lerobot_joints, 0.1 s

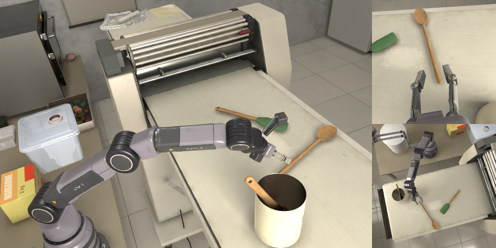R joints 28 50 36 29 62 -51, 639 -237 77, 67 14 -73, 27 -96 6, 36. Camera 253 -750 678, 21 77 -60, 93 -35 -12
{"j1.pos": 27.6, "j2.pos": 49.6, "j3.pos": 36.2, "j4.pos": 29.4, "j5.pos": 61.8, "j6.pos": -51.2, "grip.pos": 40}

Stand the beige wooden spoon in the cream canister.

{"j1.pos": 27.8, "j2.pos": 51.4, "j3.pos": 35.8, "j4.pos": 34.1, "j5.pos": 60.4, "j6.pos": -51.5, "grip.pos": 40}
